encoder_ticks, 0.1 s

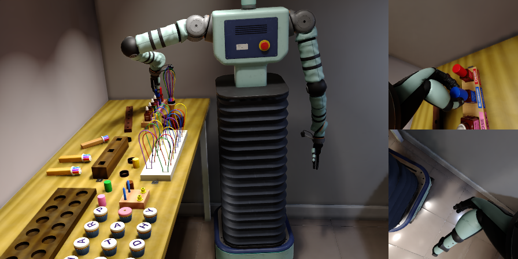R joints -11 13 0 45 34 -51 17, 55 -335 555, -67 24 -70, 64 -27 -72, 81, tips 13 -10 103, 18 89 104, 3 90 105. L joints -23 79 -8 118 55 -62 84, 294 477 925, -13 -7 -99, -86 -48 15, 19, tips 13 -23 104, 20 -54 105, 5 -54 105. Torso joints 370. Base. Camera -1944 196 1588, 93 4 -37, 2 -100 -6
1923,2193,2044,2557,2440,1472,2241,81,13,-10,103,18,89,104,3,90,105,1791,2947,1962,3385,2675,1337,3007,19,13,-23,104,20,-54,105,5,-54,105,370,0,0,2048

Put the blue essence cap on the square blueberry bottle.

1923,2193,2044,2557,2439,1472,2241,81,13,-10,103,18,89,104,3,90,105,1793,3037,1909,3338,2764,1569,2647,4,14,-34,101,19,-48,103,5,-48,103,370,0,0,2048
